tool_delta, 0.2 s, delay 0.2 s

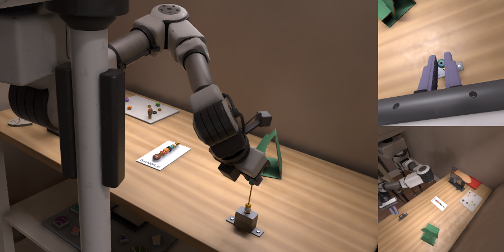R 178 439 736, 48 74 47, 70 -1 -71, 12. Base. Camera 572, 4 41 91, 100 -9 0

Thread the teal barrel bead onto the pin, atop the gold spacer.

R469500533500500500488 B500500500
